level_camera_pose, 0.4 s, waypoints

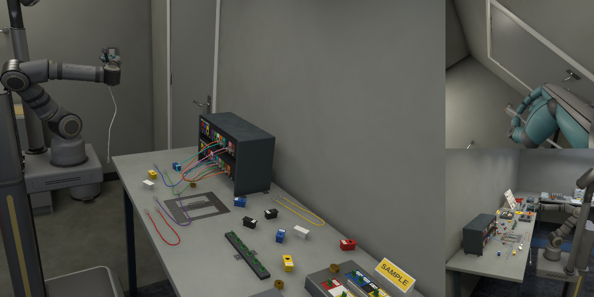R -484 195 1515, -78 -19 59, 60 2 80, 2, tips 14 27 91, 15 47 92, 5 38 53. Base. Camera 706, 2 36 93, 100 -5 0
R379549629422481559560502580002t500500500i500500500m500500500 B500500500

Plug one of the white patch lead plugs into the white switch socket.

R379549629422481559560502580000t502507497i501493496
